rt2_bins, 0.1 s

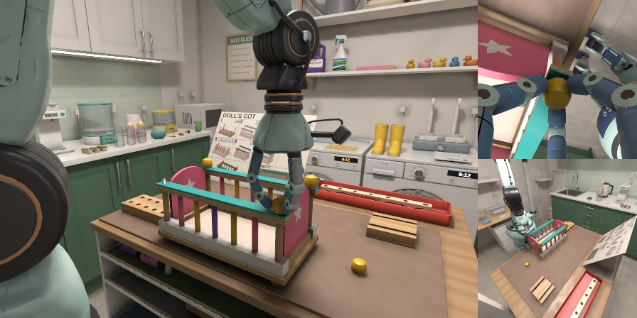R 311 -148 172, 0 0 -100, -99 15 0, 24, tips 0 -20 146, 17 9 146, -18 10 147. Base. Camera -90 -329 354, 81 54 -24, 55 -84 -1

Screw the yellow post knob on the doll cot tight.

0 128 128 128 128 128 128 199 128 126 128 129 128 128 127 130 128 128 128 128
